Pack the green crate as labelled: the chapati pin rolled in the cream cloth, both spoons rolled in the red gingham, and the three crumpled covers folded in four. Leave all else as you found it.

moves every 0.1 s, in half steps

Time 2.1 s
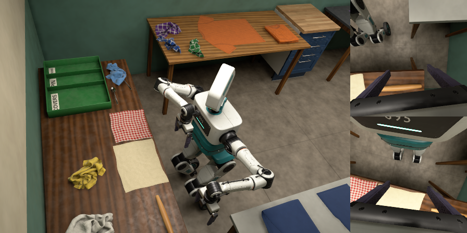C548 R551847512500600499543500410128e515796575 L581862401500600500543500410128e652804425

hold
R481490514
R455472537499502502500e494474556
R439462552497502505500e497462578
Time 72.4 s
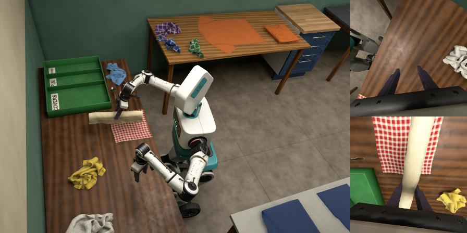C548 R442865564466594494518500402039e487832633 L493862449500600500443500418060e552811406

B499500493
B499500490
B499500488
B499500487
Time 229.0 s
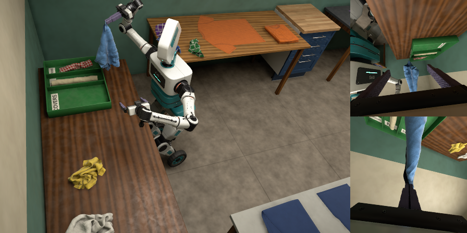C548 R414758678426526438564500423001e439805747 L468825562462547580409500457128e561821523

hold
hold
hold
hold
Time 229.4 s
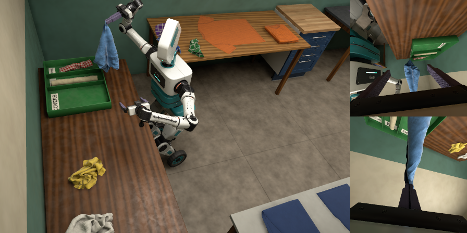C548 R414758678426526438564500423001e439805747 L468825562462547580409500458128e561821523

hold
hold
hold
hold
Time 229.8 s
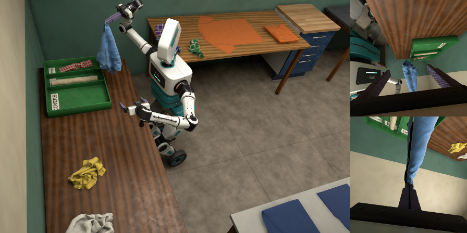C548 R414758678426526438564500423001e439805747 L468825562462547580409500458128e561821523

hold
hold
hold
hold
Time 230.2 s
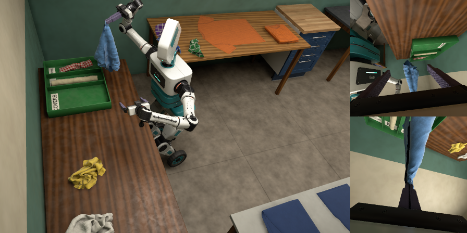C548 R414758678426526438564500423001e439805747 L468825562462547580409500458128e561821523

hold
hold
hold
hold
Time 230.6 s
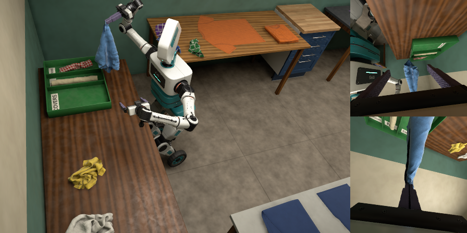C548 R414758678426526438564500423001e439805747 L468825562462547580409500458128e561821523

hold
hold
hold
hold
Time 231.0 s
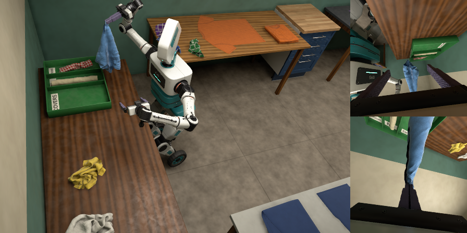C548 R414758678426526438564500423001e439805747 L468825562462547580409500458128e561821523

hold
hold
hold
hold
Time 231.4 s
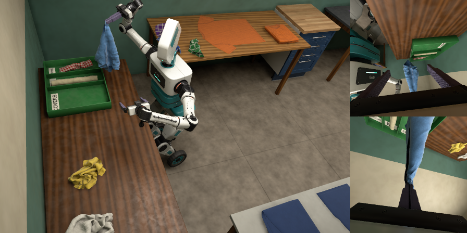C548 R414758678426526438564500423001e439805747 L468825562462547580409500458128e561821523

hold
hold
hold
B500500502
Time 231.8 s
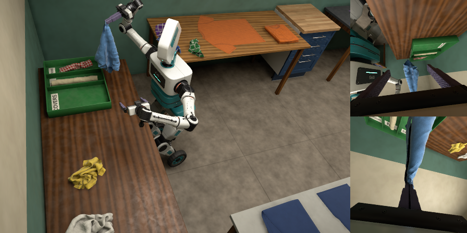C548 R414758678426526438564500423001e439805747 L468825562462547580409500458128e561821523

B500500507
B499500514
B498500522
R501500498 B498500530
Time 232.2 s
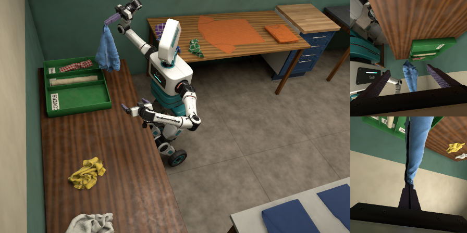C548 R414758673429526435567500426001e435805743 L472825559459547578411500454128e567821524

L502500499 B498500537
B497500544
B496500550
L502498499 B496500555
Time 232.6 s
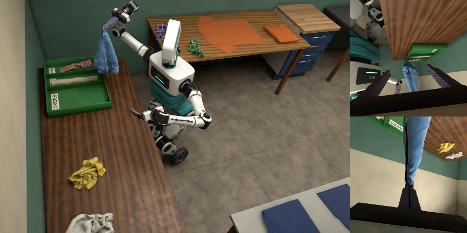C548 R414758657438526426576500436001e426805729 L487825552449547572418500442128e586821530

B496500561
R499500498 B496499566
B496499570
B495500573
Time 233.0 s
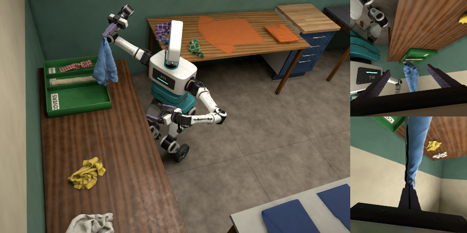C548 R418758632454526415588500452001e415805706 L511824545435547560432500427128e612821543

B495500576
B495500579
R500500500 B495499581
B494499581
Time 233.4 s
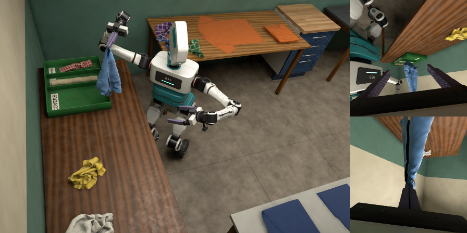C548 R430758605476526407597500475001e409805676 L541824543423547543452500413128e640821566

B494500581
L502500501 B495500580
B495500579
B495499577
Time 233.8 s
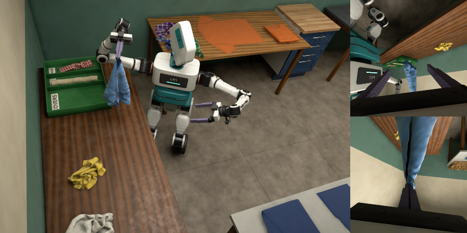C548 R448758581500526404600500500001e411805644 L572824548414547522475500403128e661821596

R501500502498498501500 L498500501 B495499574
B496500570
R498500501500500500500 B496500566
B496500561
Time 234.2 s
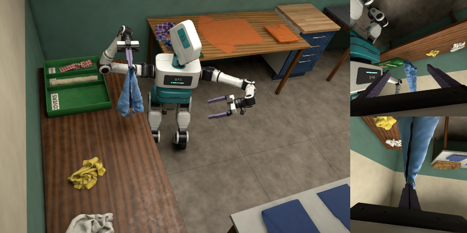C548 R469758564522526406597500523001e418806618 L597825560412547503497500400128e674821625

B496500556
B497500551
B497500544
B497500537
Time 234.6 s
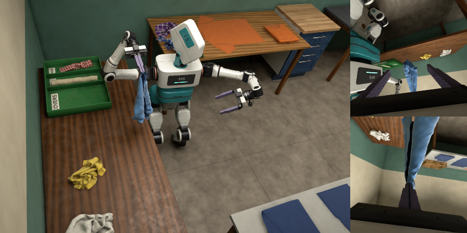C548 R486758555536526411593500538001e427806600 L613825571412547488513500401128e678821648

R498500501 L498500499 B498500531
B499500524
B499500516
R498500501 B499500508
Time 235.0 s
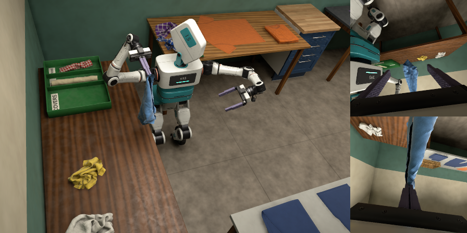C548 R495758552543526414589500545001e433806592 L620825577414547482520500402128e679821659

L498500501 B503500502
B513500499
B527500499
B540500500
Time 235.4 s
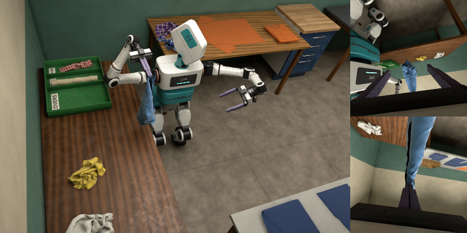C548 R496758547544525414589500545001e435806586 L622824572414547481521499402128e681821654

B550500501
B557500501
B559500500
B558500500
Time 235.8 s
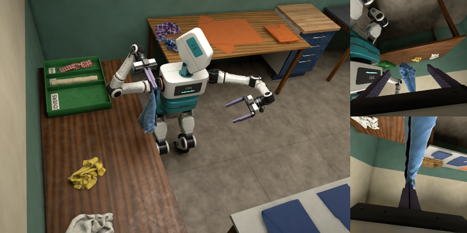C548 R505758523544526414589500545001e443806563 L630825549414547482521500402128e689821631

B553500500
B545500500
B533500500
B520500500
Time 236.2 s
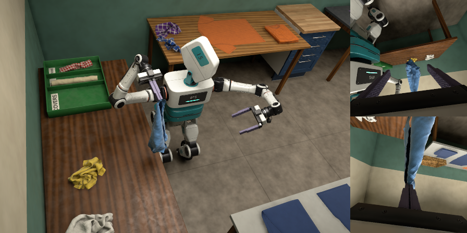C548 R512758503544526414589500545001e449806544 L637825529414547482521500402128e696821612

R498498507 L499498504500500500500 B507500500
B500500496
L499498502 B499500490
B501500483
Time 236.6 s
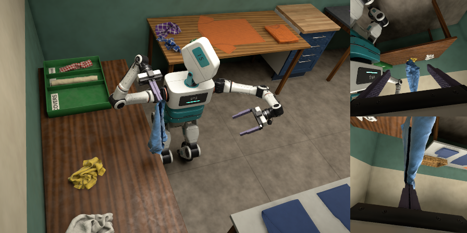C548 R510758503542526413590500544001e449806543 L636824527413547483519500402128e696821608

B503500476
L499500498 B504500470
R498500501 B504500464
B504499458
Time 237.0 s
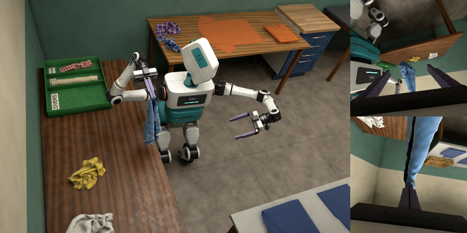C548 R501758507534526410593500536001e443806553 L628825519412547491510500401128e695821594

R498500501 L498500501 B504499452
B505500446
B505500441
R500500500500502500500 B505500437
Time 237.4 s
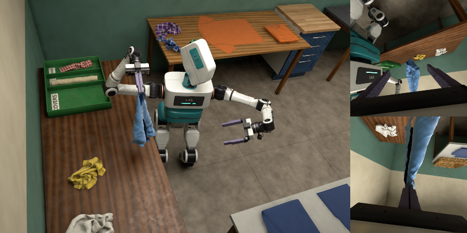C548 R483758516519526405598500520001e434806571 L610825507412547506494500400128e689821571

B505500434
B506500430
L499500498 B507499426
B507499423
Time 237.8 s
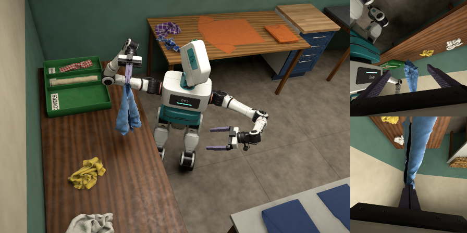C548 R463758533497526403600500497001e427806597 L585825496415547525472500404128e676821541

R498500501 L498500501500502500500 B507499421
B506500420
B506500419
B507500418
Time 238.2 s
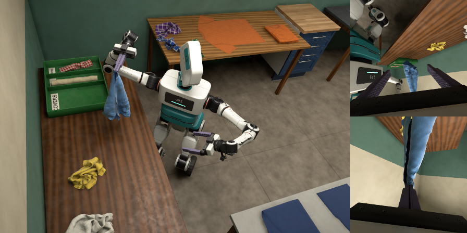C548 R445758557473526407596500472001e426806628 L555825491424547546448500415128e653821511

B507499418
B507499419
B507499420
B507500421
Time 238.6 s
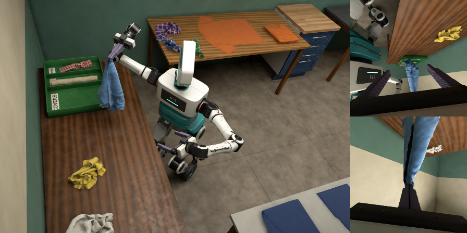C548 R434758585451526417586500449001e433806658 L523824494439547564428500430128e623821488

B507500424
B506500427
B506499430
B506499433
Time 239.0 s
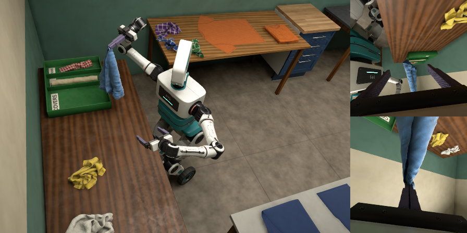C548 R430758612433526430572500431001e446806683 L496825503455547576414500449128e592821474

B505500437
B504500442
B504500447
L500500500500498500500 B504500453
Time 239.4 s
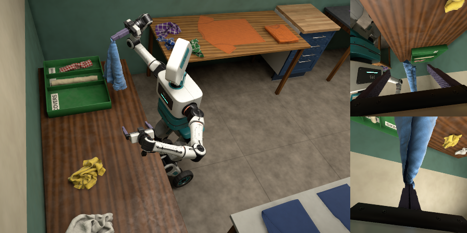C548 R432758634421526444558500419001e461806701 L476824514469547583406500465128e566821469

R499500498 B504500459
L501500498 B503500464
R499500498 B503500470
B502500477
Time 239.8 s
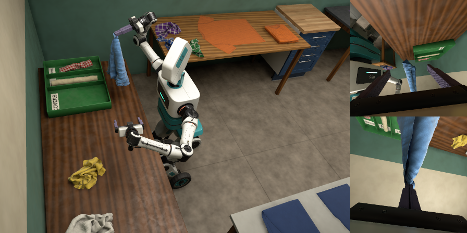C548 R434758647415526453548500412001e471806710 L465825523479547586403500476128e549821468

B501500484
R499500498 L501500498 B501500490
hold
hold
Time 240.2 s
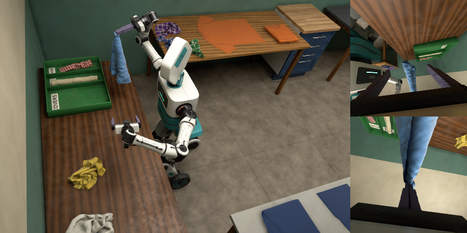C548 R435758651414526456545500411001e474806713 L462825526482547586402500479128e544821468

L502500499
hold
hold
hold
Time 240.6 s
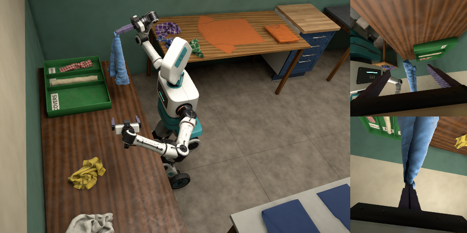C548 R435758651414526456545500411001e474806713 L462825526481547586402500479128e545821468

hold
hold
hold
hold
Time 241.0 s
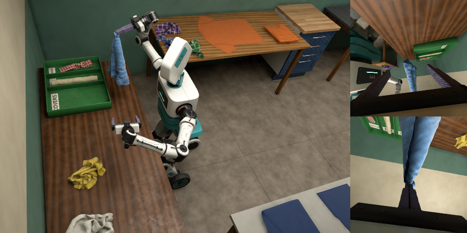C548 R435758651414526456545500411001e474806713 L462825526481547586402500479128e545821468

hold
hold
hold
hold
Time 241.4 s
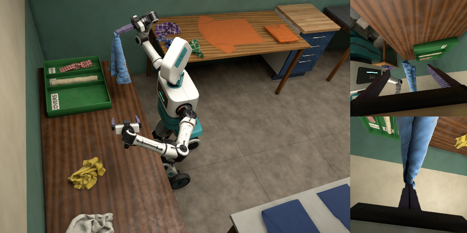C548 R435758651414526456545500411001e474806713 L462825526481547586402500479128e545821468

hold
hold
hold
hold
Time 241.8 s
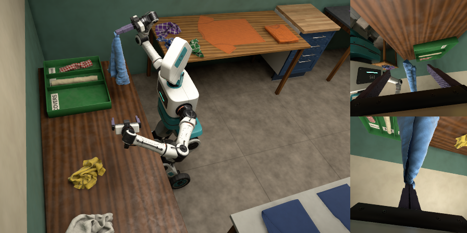C548 R435758651414526456545500411001e474806713 L462825526481547586402500479128e545821468

hold
hold
hold
hold
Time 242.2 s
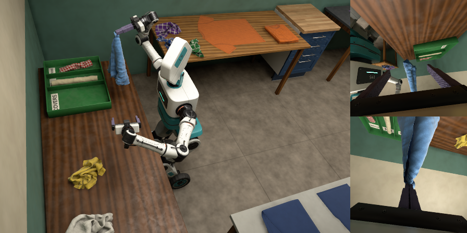C548 R435758651414526456545500411001e474806713 L462825526481547586402500479128e545821468

hold
hold
hold
hold
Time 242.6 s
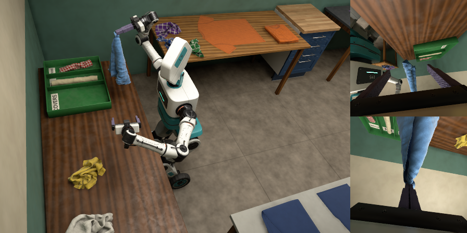C548 R435758651414526456545500411001e474806713 L462825526481547586402500479128e545821468

hold
hold
hold
hold
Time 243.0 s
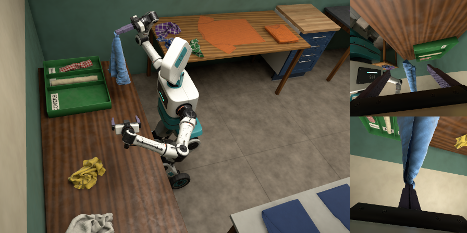C548 R435758651414526456545500411001e474806713 L462825526481547586402500479128e545821468

hold
hold
hold
hold
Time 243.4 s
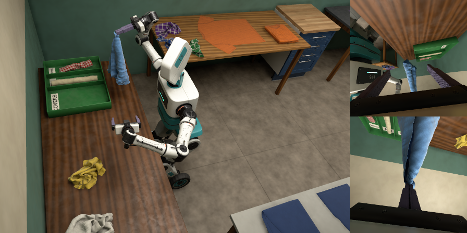C548 R435758651414526456545500411001e474806713 L462825526481547586402500479128e545821468

R503506470502494499500 L509504487496500499500
R507512441502488499500 L515508474491498499500
R508512431501486498500 L517510468491498497500
R509512433501486498500 L518510469491498497500
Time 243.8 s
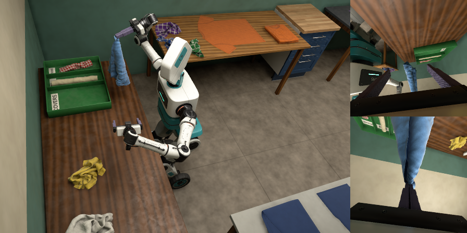C548 R436760640418527450552500414001e471804710 L465826521481551584402501478128e547821467

R507514433504486499500 L516508470489498497500
R509512433502488499500 L518508469489498497500
R509512433501486498500 L518510469491498497500
R509512433501486498500 L518510469491498497500
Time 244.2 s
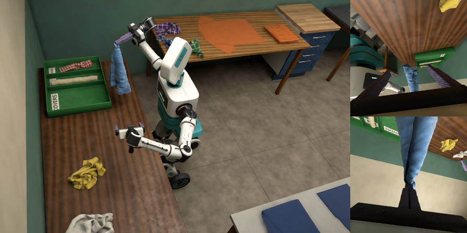C548 R438763625423529443560501420001e467802704 L469828514481558579403501476128e550820467

R507512435501486498500e487490477 L516510470489498497500
R507512435502486499500 L517510472489500497500
R509512434502486499500 L518510471491500497500
R509514433503486497500 L518510469491498497500e510492499
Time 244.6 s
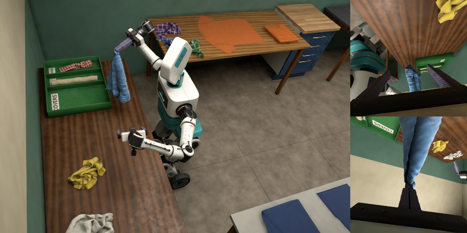C548 R440766610430531435568502427001e463800698 L473830508482565574403501475128e552820466

R509512433503486497500 L517508468491498497500e515492500
R509512434502486499500 L518508469489498497500
R509512434502486499500 L516510470489498497500
R507514435501486498500 L516510470491498497500
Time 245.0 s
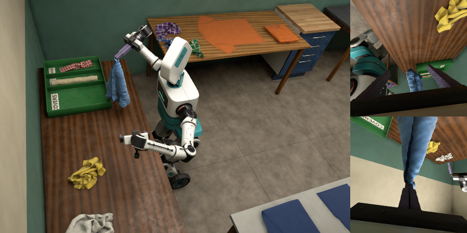C548 R442768595438534429576502435001e459798690 L476832501482571568404501473128e555819466

R509512434501486498500 L518508469491498497500
R509512434502486499500 L518508469489498497500
R509512434502486499500 L518508469489498497500
R509514434501486498500 L518510469491500497500
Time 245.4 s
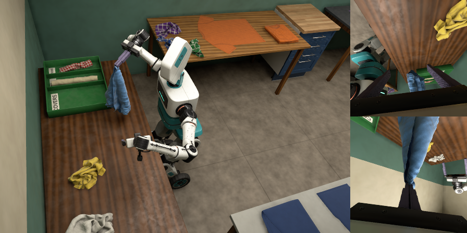C548 R444771581446536424582502443001e455798681 L480834494482576562404501471128e557819466

R509512434501486498500e489498464 L516510470491500497500
R509512434502486499500 L516510470489498497500
R510512436502486499500 L518508469489498497500
R509512434502486499500 L518508469491498497500
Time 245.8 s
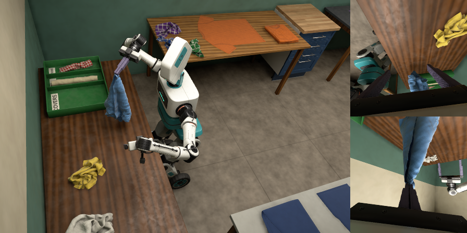C548 R446774566455538419588502452001e452798672 L484836487483581556404501470128e558819466

R509512434501486498500 L518510469491498497500
R510512436501486498500 L518508469489498497500
R508512437502486499500 L518508469489498497500
R509512434500486500500 L518508469491498497500
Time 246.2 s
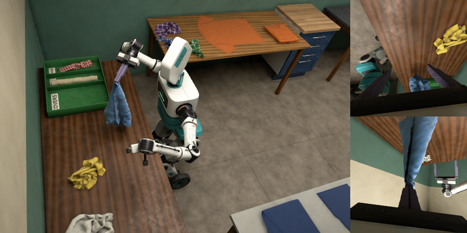C548 R447777551464540416592501462001e450798661 L488838480484586549405501469128e560819466

R509512434499488498500 L518508469491498497500e511496501
R510512436501488498500 L518508469489498497500e518490503
R510512436502486499500e501500456 L518508469489498497500e514488504
R509516441502486499500 L516508470491498497500e513490502
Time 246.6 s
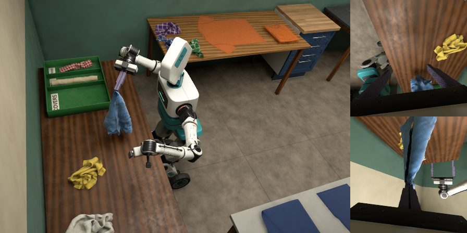C548 R449780537474542413596501471001e450799651 L492840473486590542406500467128e563817466

R509524462 L509506483e509494501
R508536485 L503502495
R508540498
R506540498
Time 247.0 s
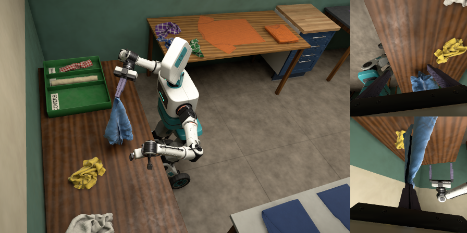C548 R451787531476542412597501474001e449802648 L493841471486591540406500467128e564817466

R505540494
R505538494
R506522498
R502506499500498500500
